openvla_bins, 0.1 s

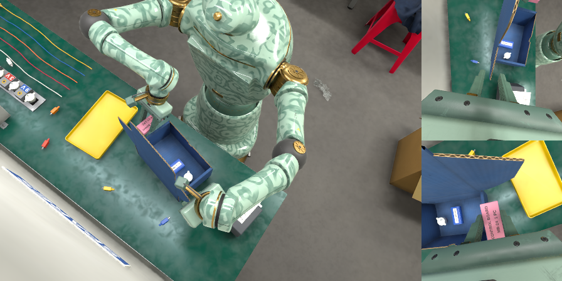R -207 -57 1028, -34 58 74, -72 -67 20, 37. L -51 162 846, -34 8 94, 75 -57 33, 30. Base. Camera 1078, 9 -38 -92

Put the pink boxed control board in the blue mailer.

137 137 126 125 134 141 83 128 128 128 128 128 128 70 128 128 128
